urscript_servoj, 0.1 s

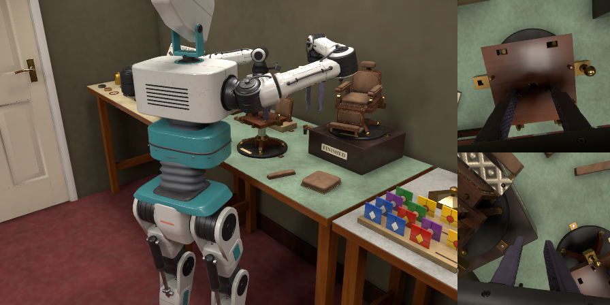R joints 115 52 -108 92 -74 92 8, 485 -303 207, -1 0 -100, -50 87 0, 36. L joints 88 -4 -79 72 85 -100 50, 453 -79 155, 0 0 -100, -42 -91 0, 57. Torso joints 394. Base. Camera -1134 -848 753, 79 46 -40, 49 -87 -4
servoj([2.0098, 0.9082, -1.8794, 1.6136, -1.2999, 1.6076, 0.1438]) # right
rq_move(184) # right
servoj([1.5401, -0.0634, -1.3793, 1.2576, 1.4822, -1.7461, 0.8813]) # left
rq_move(141) # left
set_torso([0.394])
set_base([0.000, 0.000, 0.0000])

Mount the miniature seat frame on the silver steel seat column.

servoj([2.0099, 0.9080, -1.8794, 1.6143, -1.3001, 1.6075, 0.1447]) # right
servoj([1.5314, -0.0516, -1.3835, 1.2815, 1.4721, -1.7365, 0.8913]) # left
rq_move(161) # left
